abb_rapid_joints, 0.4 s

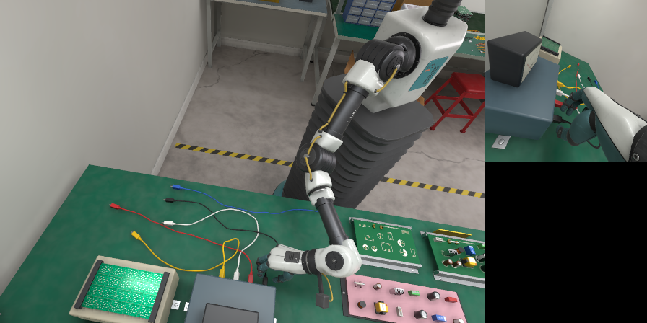R joints 15 36 67 -10 -103 125, 326 -640 85, 0 -27 -96, -74 -65 18, 28, tips 15 25 124, 24 69 125, 6 68 125, -10 40 65, -22 39 59. Torso joints 373. Base. Camera 441 -851 870, -53 32 -78, 43 90 8
MoveAbsJ [15.4,36.0,66.6,-10.3,-103.2,125.0], vmax, fine, tool0;
g_MoveTo 28.3;
Set_thumb [15.3,25.3,124.5];
Set_index [24.3,68.8,125.0];
Set_middle [6.3,68.4,125.3];
Set_ring [-9.9,40.0,65.1];
Set_little [-21.6,39.4,58.9];
Set_torso [373.0];
Set_base [0.0,0.0,0.0];

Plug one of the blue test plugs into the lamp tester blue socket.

MoveAbsJ [-5.3,41.3,95.9,-3.4,-106.7,124.1], vmax, fine, tool0;
g_MoveTo 28.7;
Set_thumb [15.4,24.7,124.5];
Set_index [24.3,69.6,125.1];
Set_middle [6.4,68.8,125.2];
Set_ring [-10.0,40.0,66.2];
Set_little [-20.6,39.4,59.9];
